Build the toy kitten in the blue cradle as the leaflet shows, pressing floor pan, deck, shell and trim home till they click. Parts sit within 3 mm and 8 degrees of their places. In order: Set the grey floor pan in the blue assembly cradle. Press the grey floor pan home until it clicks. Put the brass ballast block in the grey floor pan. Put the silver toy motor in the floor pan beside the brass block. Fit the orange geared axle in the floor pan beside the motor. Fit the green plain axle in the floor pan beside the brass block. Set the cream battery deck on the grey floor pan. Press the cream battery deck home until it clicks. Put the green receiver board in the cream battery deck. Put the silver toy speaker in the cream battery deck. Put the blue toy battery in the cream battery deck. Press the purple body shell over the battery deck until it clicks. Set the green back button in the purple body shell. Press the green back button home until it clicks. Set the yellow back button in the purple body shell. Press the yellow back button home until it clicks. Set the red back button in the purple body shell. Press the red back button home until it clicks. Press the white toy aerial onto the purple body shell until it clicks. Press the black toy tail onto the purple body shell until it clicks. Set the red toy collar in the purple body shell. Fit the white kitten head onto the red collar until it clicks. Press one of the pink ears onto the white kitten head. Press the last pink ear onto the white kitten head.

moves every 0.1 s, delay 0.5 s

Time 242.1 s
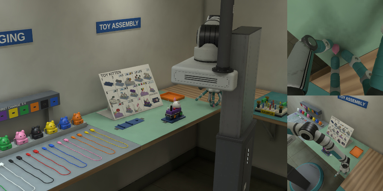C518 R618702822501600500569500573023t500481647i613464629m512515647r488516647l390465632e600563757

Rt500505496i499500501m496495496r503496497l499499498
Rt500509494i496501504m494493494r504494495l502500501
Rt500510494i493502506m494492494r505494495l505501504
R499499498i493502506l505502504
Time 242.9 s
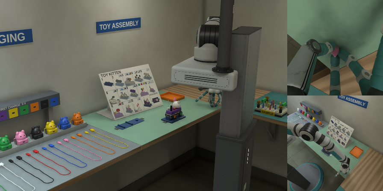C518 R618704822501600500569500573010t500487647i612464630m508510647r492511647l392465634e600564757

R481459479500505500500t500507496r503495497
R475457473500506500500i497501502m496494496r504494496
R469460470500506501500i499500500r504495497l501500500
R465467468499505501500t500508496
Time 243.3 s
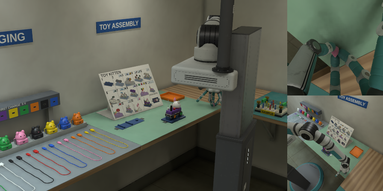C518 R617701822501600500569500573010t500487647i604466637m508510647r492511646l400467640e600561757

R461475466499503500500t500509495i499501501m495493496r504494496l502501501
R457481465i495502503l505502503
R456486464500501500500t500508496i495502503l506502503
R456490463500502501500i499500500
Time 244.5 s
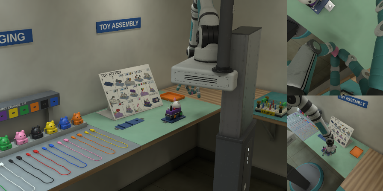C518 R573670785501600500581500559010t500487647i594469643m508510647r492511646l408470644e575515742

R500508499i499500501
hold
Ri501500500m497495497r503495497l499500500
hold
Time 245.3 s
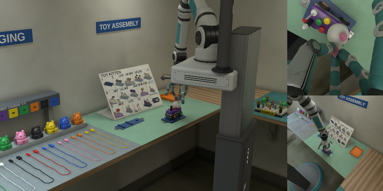C518 R553673770500600500588500548011t500487647i590471645m508510647r492511647l410471645e561514739

hold
R501499499
hold
hold
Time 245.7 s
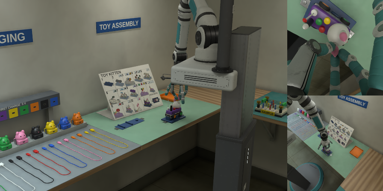C518 R553673770500600500588500548010t500487647i591471645m508510647r492511647l409471645e561514739

R501502499
R501505499
R500507500
R500506500
R500504499
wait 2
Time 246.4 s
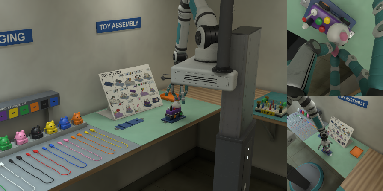C518 R553674770500600500588500548010t500487647i591471645m508510647r492511647l409471645e561514740

Rt500510494i501499499m495492495r505493495l499500499
Rt500517489i503499498m491487491r509488491l498499498
R501502499t500523484i501499499m487482486r512483487l499499499
R501504499i499500500l501500500
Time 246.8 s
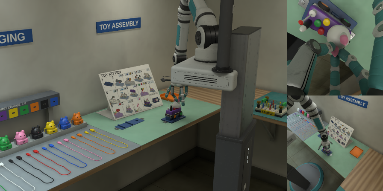C518 R553677770500600500588500548010t500487647i591471645m508510647r492511646l409471645e561516741

R501505499t500523483m487482485r512482486
R500506499t500524482i498501501m486481484r513481485l502501501
R500506499t500524483m487481485
Rm486481484r513482485
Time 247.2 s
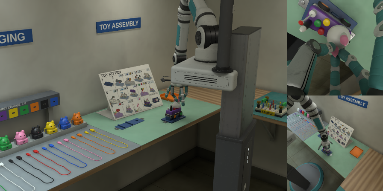C518 R553677770500600500588500548009t500488646i592470644m508510647r492511646l408470644e561516741

R500504499i499500501l501500501
R500502499
hold
hold
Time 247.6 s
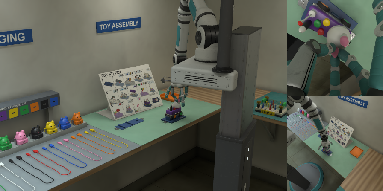C518 R553677770500600500588500548008t500489645i590471644m507510646r492510646l410471644e561517742

R500501499t500519488m489485489r510486490
R500500500t500507497m496495497r504495497
Rt500499500m500501500r500501500
hold
Rm500500499r500500499
R501499499t500500499m500500499r500500499
R501494499t500499499m501501499r499501499
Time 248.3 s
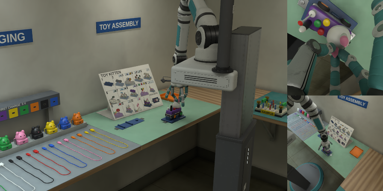C518 R553677770500600500588500548009t500488646i589471645m507510647r492511646l411471645e561517742

R500487499t500499499m501501500r499501500
R500483499
R501483499t500499501i511497494m501502501l489497494
R501489499t500498501i516495490l484495490
Ri516495489l483495489
Ri513496490r500501501l488496491
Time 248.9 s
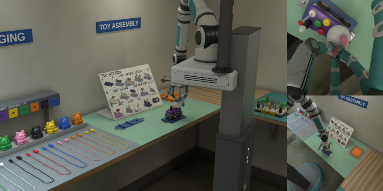C518 R553676770500600500588500548013t500486646i589471645m508511646r491512645l411471645e561516741

Ri509497492l491497493
R501498499t500498501i506498495m502502500r499502501l494498495
R501495499t500494500i504499497m504505500r497504500
R500491499t500491500m505507500r495507500
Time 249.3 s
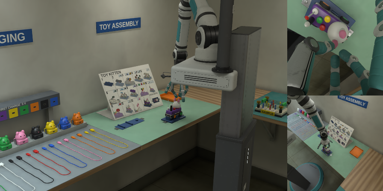C518 R553670770500600500588500548016t500485646i598468641m509513647r490513646l403468641e562511738

R500483499t500489500m506509500r493509500
R501475499t500489500m507509500r493510500
R501468499t500489500m507510500r493510500
R501465499t500491500m506508500r494508500
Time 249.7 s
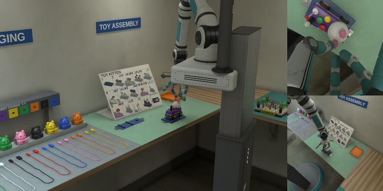C518 R553670770500600500588500548018t500483646i611464631m510514647r490514647l389464631e562511738

R500466499m504506500
R500473499
R500489499
R501503500
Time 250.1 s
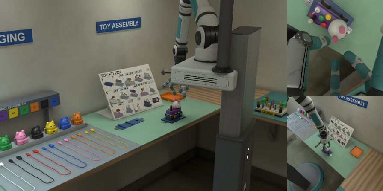C518 R553663770500600500588500548040t500471646i613464629m516522647r484523646l388463630e563506733

R501509501
R500509500
R500505499
hold
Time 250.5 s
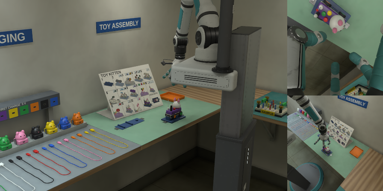C518 R553650770500600500588500548059t500463646i613464629m522530647r478530646l388463630e565497723

hold
R501500499
hold
hold
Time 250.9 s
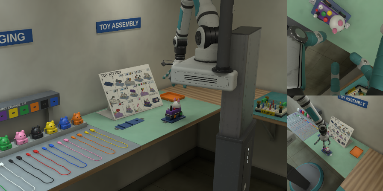C518 R553652770500600500588500548060t500462647i613464629m522531647r478531647l388463630e565499725

hold
hold
hold
hold
hold
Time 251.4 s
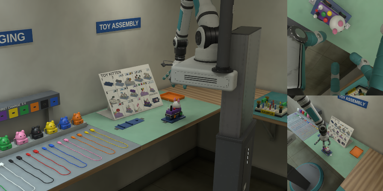C518 R553653770500600500588500548060t500462647i613464629m522531647r478531647l388463630e565499726

hold
hold
hold
hold
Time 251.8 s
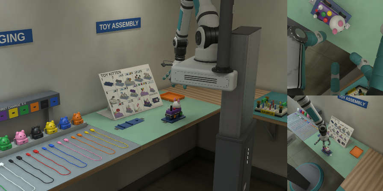C518 R553653770500600500588500548060t500462647i613464629m522531647r478531647l388463630e565499726

hold
hold
hold
hold
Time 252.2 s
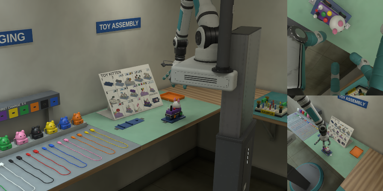C518 R553653770500600500588500548060t500462647i613464629m522531647r478531647l388463630e565499726

done
